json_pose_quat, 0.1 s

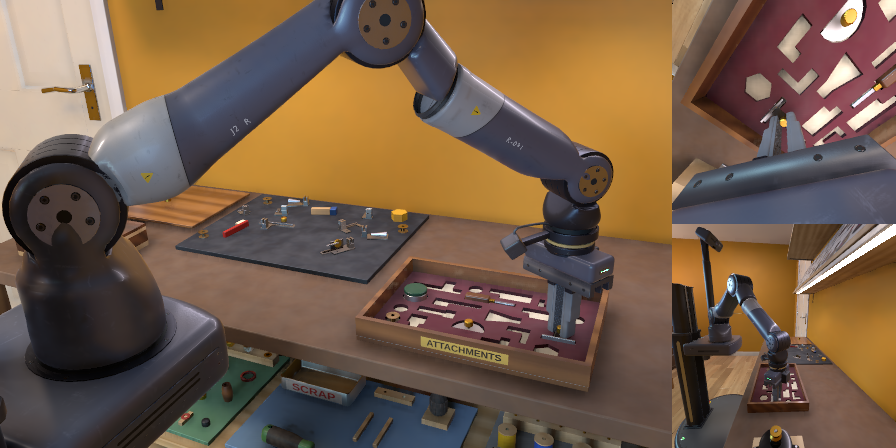R 452 -450 26, 0 0 -100, 52 86 0, 11. Base. Camera -373 -537 515, 82 43 -38, 44 -89 -6
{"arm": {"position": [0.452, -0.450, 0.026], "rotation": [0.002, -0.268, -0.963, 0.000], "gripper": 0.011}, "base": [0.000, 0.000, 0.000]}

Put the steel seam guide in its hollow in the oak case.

{"arm": {"position": [0.452, -0.449, 0.026], "gripper": 0.026}}
